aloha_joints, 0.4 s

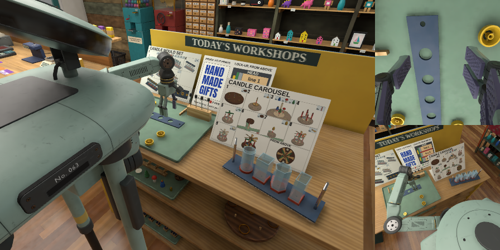R joints -69 105 75 107 71 99 55, 667 102 102, 0 0 -100, -99 11 0, 74. Torso joints 620. Base. Camera -120 -442 652, 72 40 -56, 48 -88 -2
[-1.212, 1.829, 1.313, 1.872, 1.240, 1.728, 0.958, 0.62, 0.620, 0.000, 0.000, 0.000]

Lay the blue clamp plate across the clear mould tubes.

[-1.273, 1.788, 1.392, 1.707, 1.325, 1.713, 1.177, 0.62, 0.619, 0.000, 0.000, 0.000]
